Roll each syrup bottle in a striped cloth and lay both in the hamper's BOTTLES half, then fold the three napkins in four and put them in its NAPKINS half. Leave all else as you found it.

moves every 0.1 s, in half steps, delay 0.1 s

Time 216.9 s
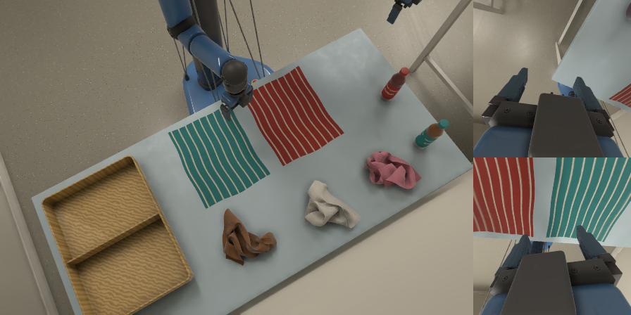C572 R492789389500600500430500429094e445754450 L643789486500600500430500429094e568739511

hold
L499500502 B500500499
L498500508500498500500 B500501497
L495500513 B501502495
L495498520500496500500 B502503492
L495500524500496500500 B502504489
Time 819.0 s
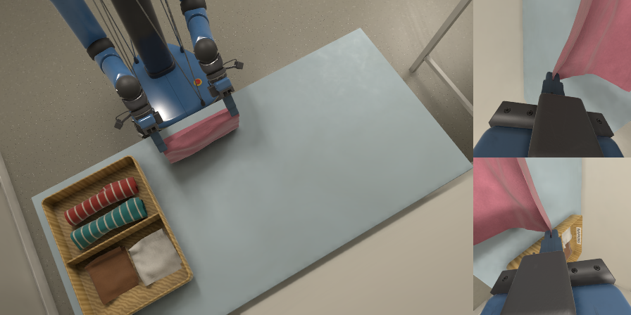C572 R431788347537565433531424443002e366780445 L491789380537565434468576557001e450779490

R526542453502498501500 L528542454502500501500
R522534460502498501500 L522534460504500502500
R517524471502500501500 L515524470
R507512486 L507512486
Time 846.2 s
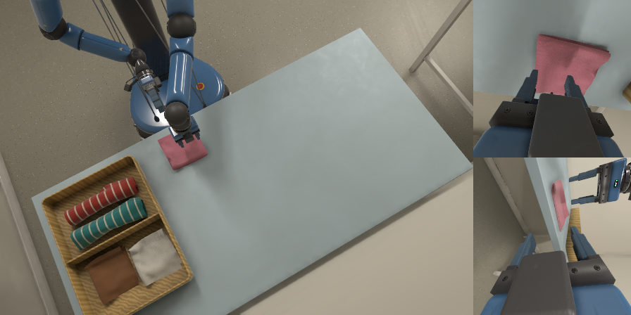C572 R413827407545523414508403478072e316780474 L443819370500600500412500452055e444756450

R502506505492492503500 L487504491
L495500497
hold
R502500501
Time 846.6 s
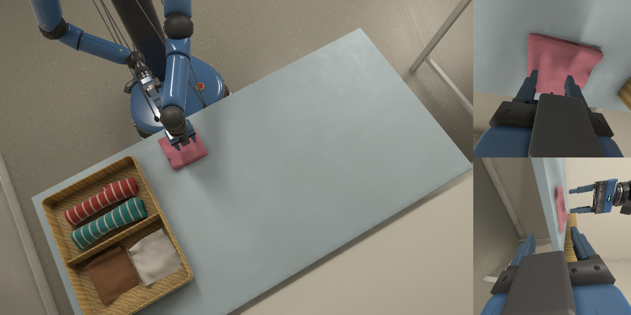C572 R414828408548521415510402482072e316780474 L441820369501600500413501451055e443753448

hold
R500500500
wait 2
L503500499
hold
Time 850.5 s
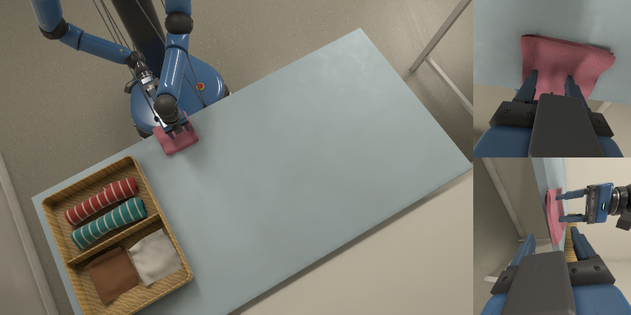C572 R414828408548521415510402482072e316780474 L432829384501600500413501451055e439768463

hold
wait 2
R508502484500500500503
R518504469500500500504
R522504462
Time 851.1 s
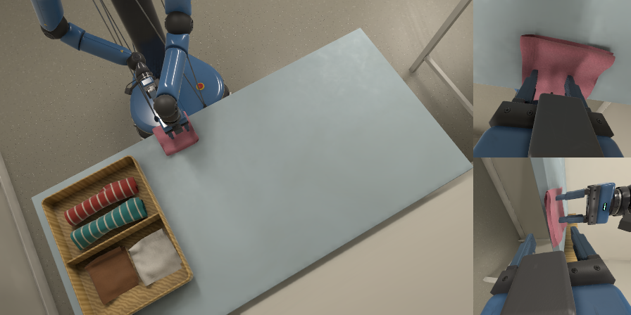C572 R415828406548521415510402482072e317780475 L432829384501600500413501451055e439768463

R524504461
R520502465
R515498474
R513498479
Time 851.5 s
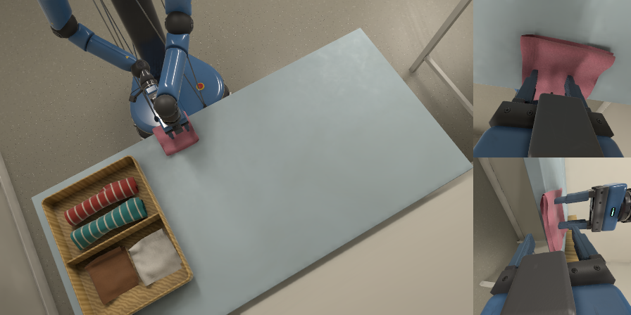C572 R420829397548521415510402482076e326783477 L433829384500600500413501451055e439768463

R512498481
R510498485
R505498489
R503498495
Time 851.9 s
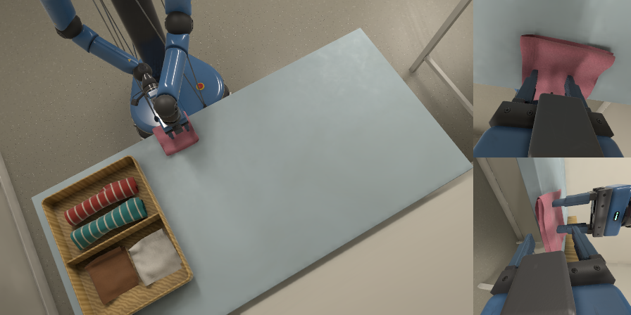C572 R422829394548521415510402482076e329783477 L433829384500600500413501451055e439768463

hold
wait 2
R500500500500500500488
hold
hold
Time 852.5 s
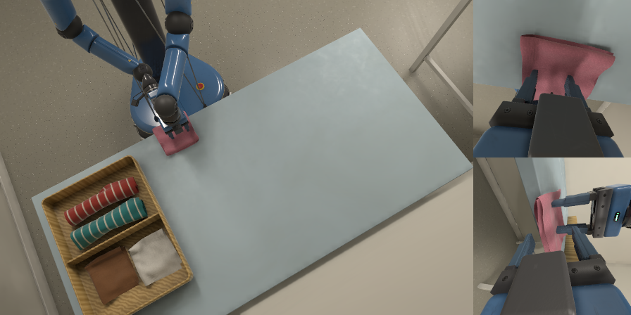C572 R422828394548521415510402482076e329784477 L433829384500600500413501451055e439768463

hold
hold
hold
R500498500500500500489
hold
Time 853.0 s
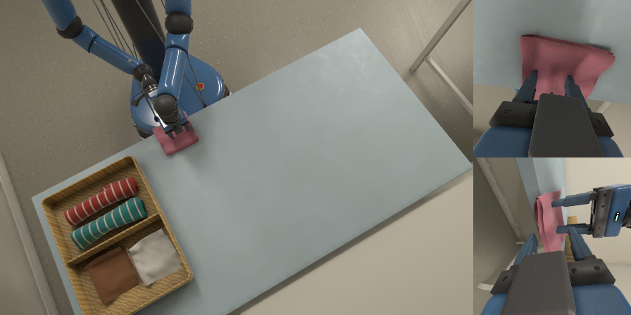C572 R422828394548521415510402482058e329784477 L433829384500600500413501451055e439768463

hold
hold
R500500500500500500488
hold
hold
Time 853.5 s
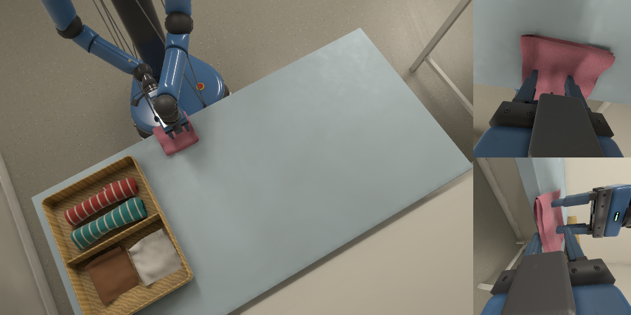C572 R422828394548521415510402482041e329784477 L433829384500600500413501451055e439768463

hold
R500500500500500500489
hold
hold
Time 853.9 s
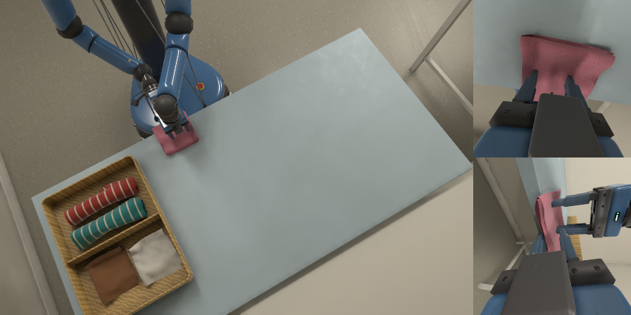C572 R422828394548521415510402482030e329784477 L433829384500600500413501451055e439768463

hold
R500500500500500500492
hold
hold
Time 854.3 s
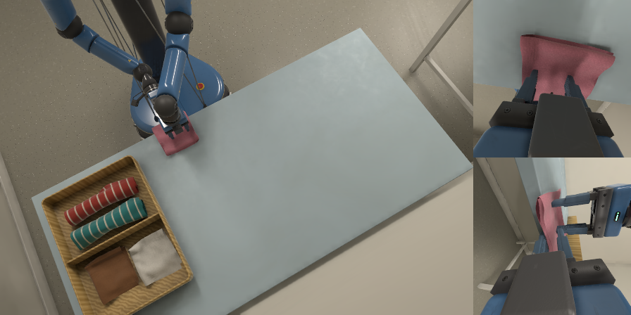C572 R422828394548521415510402482022e329784477 L433829384500600500413501451055e439768463

hold
R500498500500500500493
hold
hold
hold
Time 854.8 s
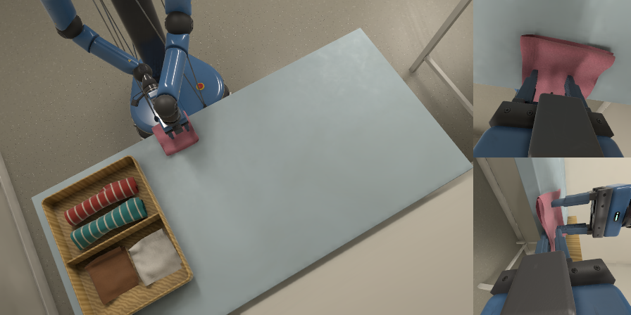C572 R422828394548521415510402482015e329784477 L433829384500600500413501451055e439768463

R500500500500500500494
hold
R502500501500500500497
hold
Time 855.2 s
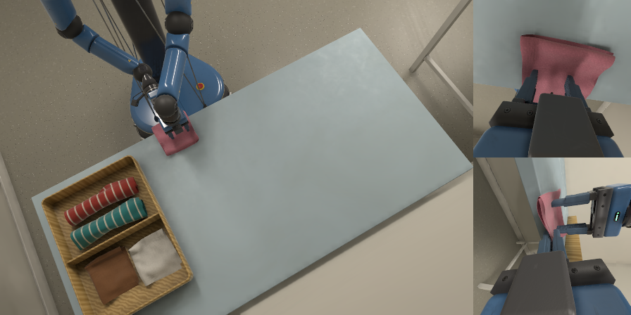C572 R422828394548521415510402482004e329784477 L433829384500600500413501451055e439768463

hold
hold
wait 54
L500492500
L502484501497500501500
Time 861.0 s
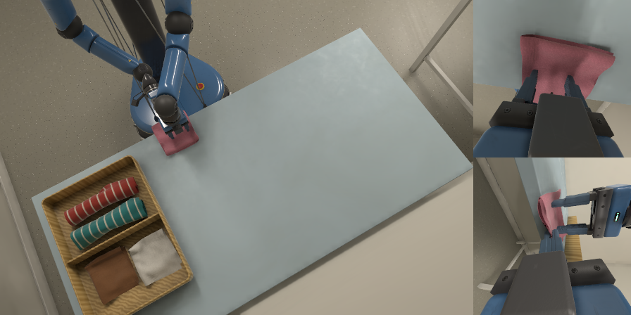C572 R422828394548521415510402482004e329784477 L433829384501600500413501451055e439768463

L503474499496500500500
L504470500
L504468500497500496500
L508470502497500496500
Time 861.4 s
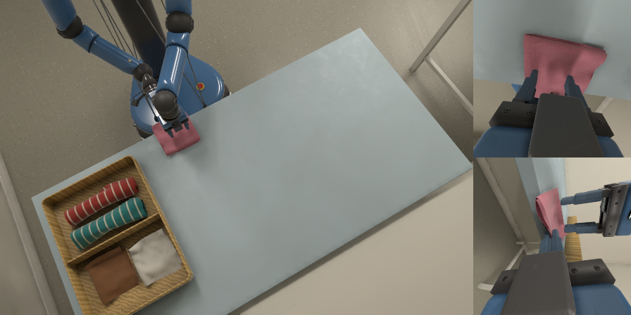C572 R422828394548521415510402482004e329784477 L433823383501600498413500451055e440768464

L519474507495500497500
L536478514495502497503
L553480520493504496500
L565480526494504495500
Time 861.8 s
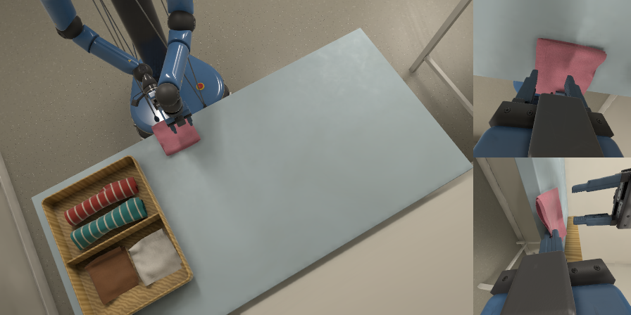C572 R422828394548521415510402482004e329784477 L439817385503600494412500452055e441771467

L574480531492506494500
L578482532492506494504
L577484534492504494500
L577484534494504495500
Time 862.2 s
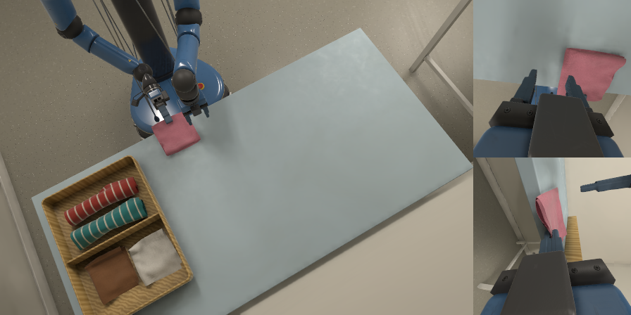C572 R422828394548521415510402482004e329784477 L457813393507599487410501456059e447777478

R500496500502500501500 L573488537494504495500
R501490498504500502500 L569490537494506495503
R501486498505500503500 L569490537496506496500
R500482496504500504500 L571490538496506496500
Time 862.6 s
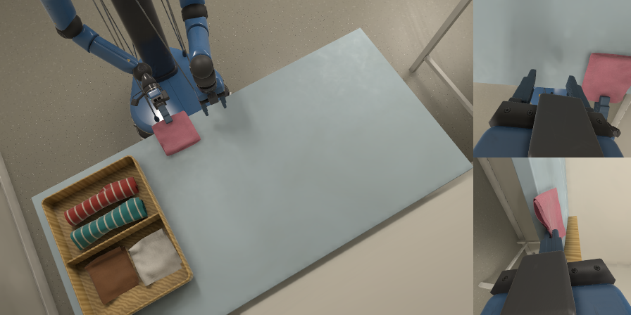C572 R423827393548523415511403480004e329783477 L471810400510598482409502460062e451780484

R501480494504500504500 L570490540496504496500
R503478495507500504500 L570490540494504495500
R503476495507500504500 L570492540494506495500
R503476495507500504500 L568494539496506494503
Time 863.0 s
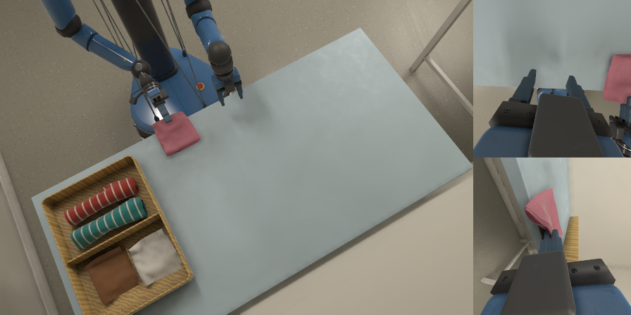C572 R423822392547529417514404475004e328783478 L489808410512596477407503464062e455782493

R505476494507500504500 L564494537498504495500
R505476489507500504500 L564496537499506497505
R507474486509502504500 L563496539499506497500
R507474486508502506500 L562496540499506497506
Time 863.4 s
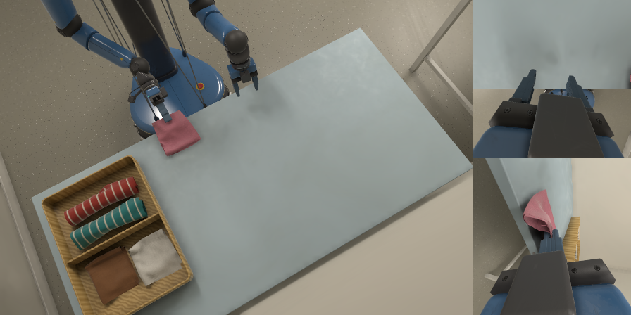C572 R424817390546535418517407469004e330783478 L503807419514596475405505468062e458783496

R510472485508500506500 L561496540499504497500
R510472485509500504500 L560496537500504496507
R508472484509500504500 L553498533500504496500
R508474484509500504500 L544498529499504497500
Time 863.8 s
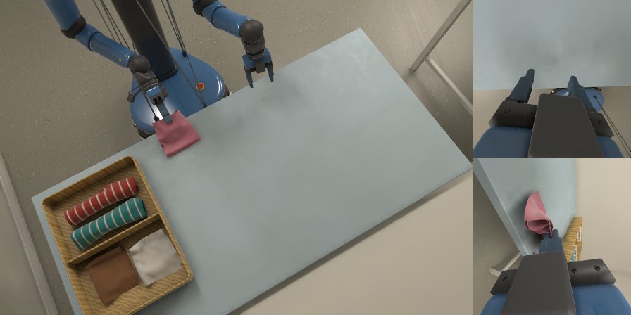C572 R426811387544543421521410463004e334785477 L516807427515595474404507471069e461783499

R510474480509500504500 L535498524
R511476479509500504500 L529498519501502498500
R512476477507500504500 L525500517
R512478477507500504500 L521500515500502500500
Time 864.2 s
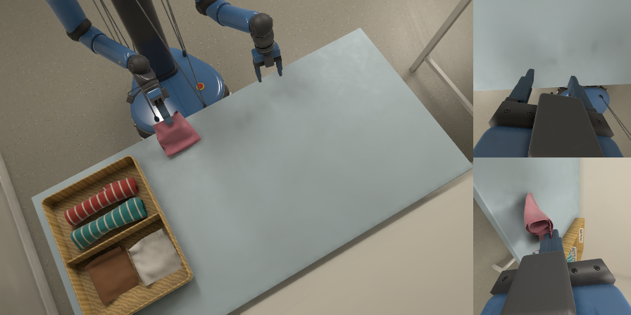C572 R429805382543549424524413457004e340786474 L523806432515595473404508473069e463783500

R512478477506500505500 L520500514
R512476477506500505500 L518500513
R511476479507500504500 L512500511
R510476480507500504500 L510500507
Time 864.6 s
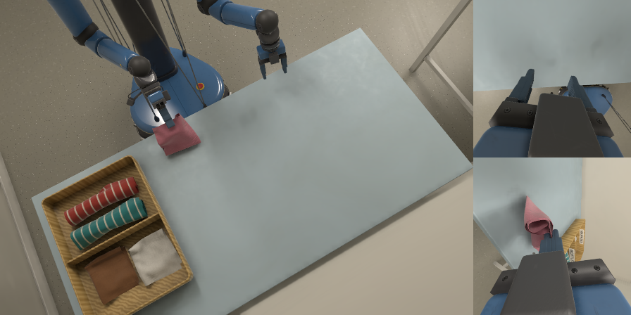C572 R432800377541554427527416453004e347787469 L526806434515595473404508474069e464783500

R509476482505500503500
R509472482504500502500
R507470481505502503500
R506470483505502503500 L499498502
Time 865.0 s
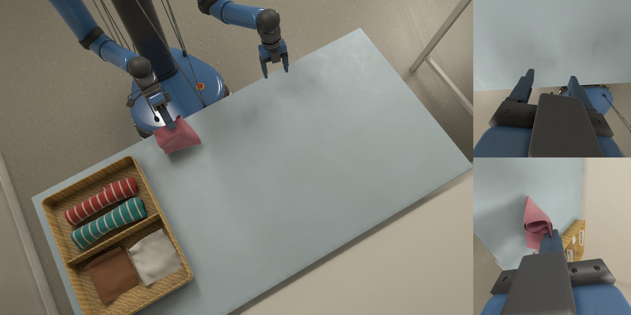C572 R433794373540558429528419449004e353787464 L527807435515595473404508474069e464783500

R508472484504500502500
R507474486504500502500
R505478489504500502500
R504484493504500502500
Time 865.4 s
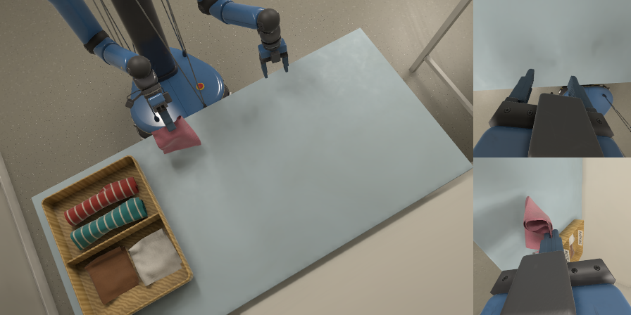C572 R435789370539561431530421447004e358786459 L527806435515595473404508474069e464783500

R500492496
hold
R500498500
hold
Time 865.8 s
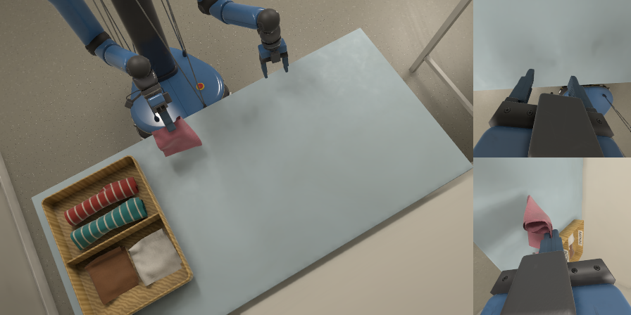C572 R435788369538562431530421446004e359786458 L527806435515595473404508474069e464783500

hold
hold
hold
hold
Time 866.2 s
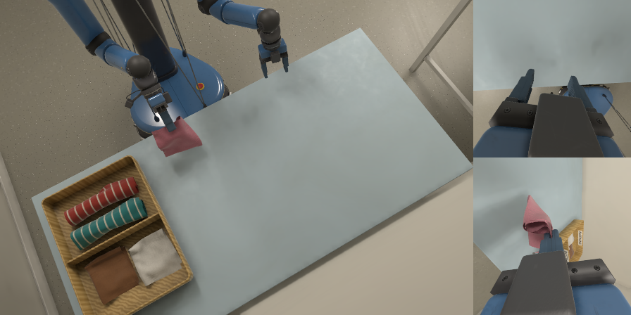C572 R435788369538562431530421446004e359786458 L527806435515595473404508474069e464783500

hold
hold
hold
hold
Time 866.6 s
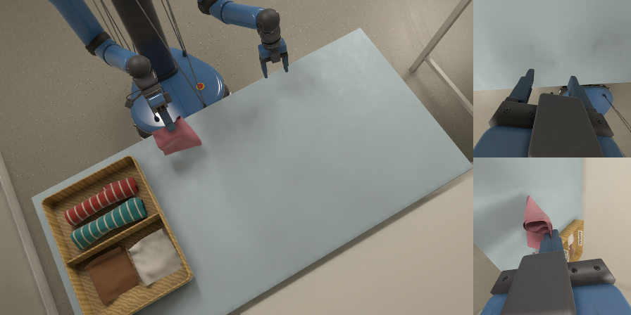C572 R435788369538562431530421446004e359786458 L527806435515595473404508474069e464783500

hold
hold
hold
hold
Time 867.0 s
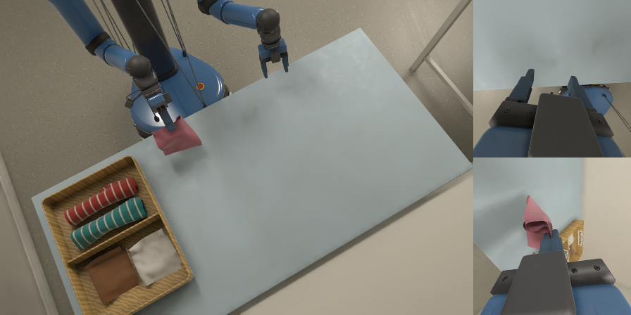C572 R435788369538562431530421446004e359786458 L527806435515595473404508474069e464783500

hold
B503500500
B509500500
B515500500
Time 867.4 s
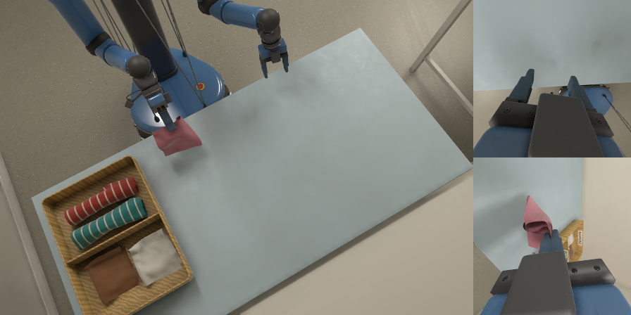C572 R435788369538561431530421446004e359786458 L527806435515595473404508474069e465783500

B520500500
B525500500
B529500500
B532500500
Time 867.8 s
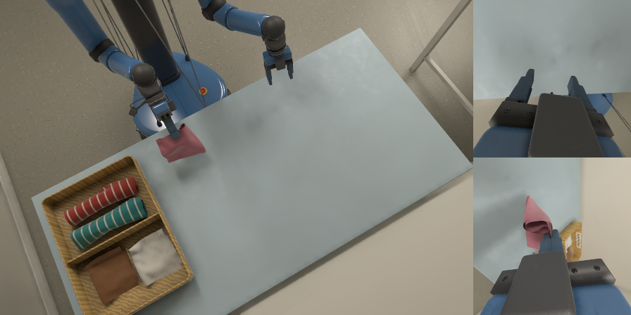C572 R441788359538562431530421446004e365786448 L533806425515595473404508474069e470783490

B534500500
B536500500
B536500500
B536500500
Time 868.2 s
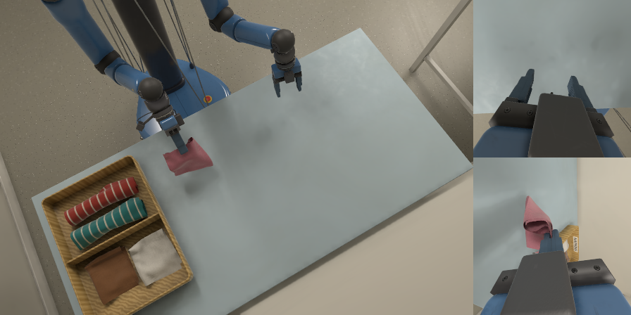C572 R449788345538562431530421446004e373786434 L540806411515595473404508474069e478783476

B535500500
B533500501
B529500501
B525500500
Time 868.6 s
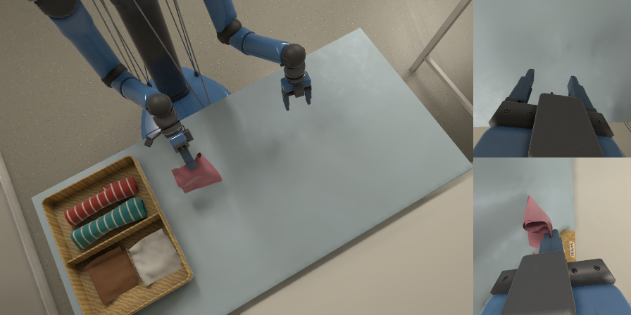C572 R456788333538562431530421446004e378786424 L547807399515595473404508474069e483783466

L499498502 B520500499
B515500500
B510500500
hold
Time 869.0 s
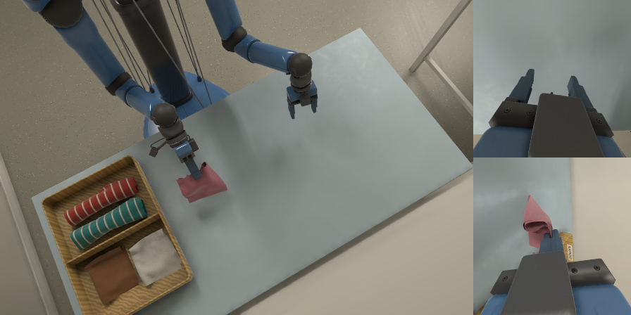C572 R460788326538562431530421446004e383786416 L551807392515595473404508474069e488783458

hold
hold
hold
hold
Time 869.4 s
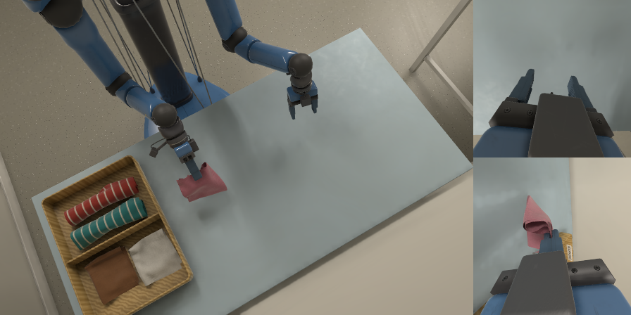C572 R459788326538562431530421446004e383786415 L551806392515595473404508474069e489783457

hold
hold
hold
hold
